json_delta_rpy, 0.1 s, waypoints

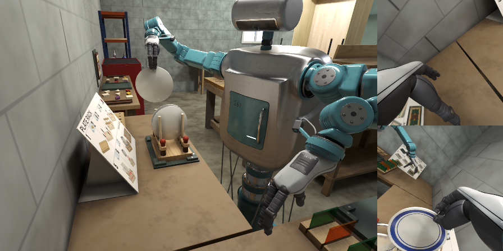R 388 -295 391, 17 26 -95, 50 81 31, 0, tips 15 42 122, 23 55 125, 7 56 125. L 401 369 180, 0 0 -100, -100 0 0, 96, tips 15 12 123, 21 -106 124, 4 -106 125. Base. Camera 750 551 516, -49 -78 -39, -85 53 1

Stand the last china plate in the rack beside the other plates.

{"right": {"position": {"x": -29.8, "y": -7.6, "z": -2.6}, "rotation": {"roll": 3.5, "pitch": -1.4, "yaw": 7.7}, "grip": 0.01, "thumb": {"thumb_x": 1.7, "thumb_y": 14.9, "thumb_z": -6.1}, "index": {"index_x": -1.4, "index_y": -7.2, "index_z": -2.7}, "middle": {"middle_x": -0.4, "middle_y": -6.9, "middle_z": -3.0}}, "left": {"position": {"x": -0.2, "y": 0.2, "z": -0.2}, "rotation": {"roll": 0.0, "pitch": -0.2, "yaw": -0.1}}, "base": {"forward": -0.1, "left": 0.0, "turn_left": 0.0}}
